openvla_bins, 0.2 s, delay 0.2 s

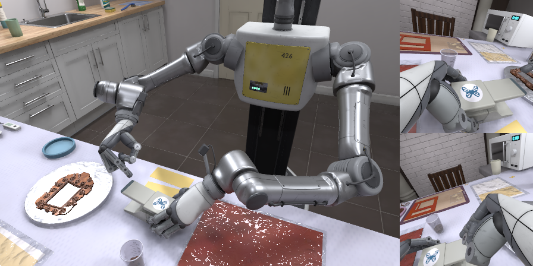R -187 105 666, 46 88 -11, -80 36 -48, 0, tips 22 47 87, 19 51 134, 7 47 80, -11 43 71. L -98 206 670, -62 37 70, 49 -51 70, 63, tips 12 -11 134, 25 -90 136, 6 -90 136, -11 -90 132. Camera 586, -3 -82 -57

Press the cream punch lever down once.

116 100 128 128 128 128 1 128 128 128 128 128 128 128 128 128 128 128 128 129 127 127 128 128 128 166 127 131 128 128 125 128 128 125 128 128 125 128
